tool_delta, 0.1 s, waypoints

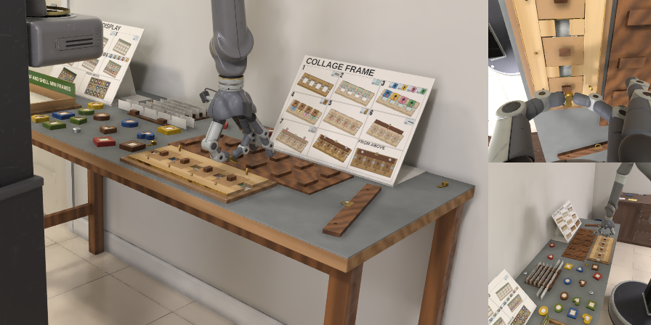R -3 470 1441, 5 100 4, 73 -7 68, 12, tips 0 -20 157, 30 106 171, 0 16 160, -30 106 170. Base. Camera 539, 2 32 95, 100 -6 0

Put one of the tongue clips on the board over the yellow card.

R556472498501505429488t500502499i500500500m500498499r500500500
